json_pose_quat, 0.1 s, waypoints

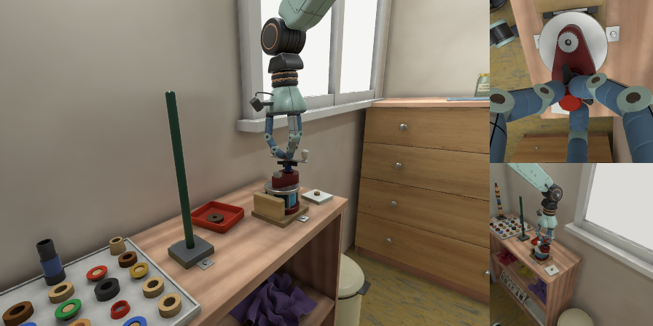R 421 -232 145, -5 7 -100, 51 -85 -9, 13, tips 0 -15 145, 13 -1 145, -9 13 146. Base. Camera 302 323 289, 37 -89 -28, -93 -37 -5
{"arm": {"position": [0.421, -0.232, 0.145], "rotation": [0.041, -0.963, -0.267, 0.015], "gripper": 0.013, "thumb": [0.000, -0.015, 0.145], "index": [0.013, -0.001, 0.145], "middle": [-0.009, 0.013, 0.146]}, "base": [0.000, 0.000, 0.000]}

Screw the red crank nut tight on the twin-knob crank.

{"arm": {"position": [0.419, -0.233, 0.147], "rotation": [0.040, -0.962, -0.270, 0.016], "gripper": 0.000, "thumb": [0.001, -0.006, 0.141], "index": [-0.001, 0.000, 0.138], "middle": [0.001, -0.001, 0.138]}}
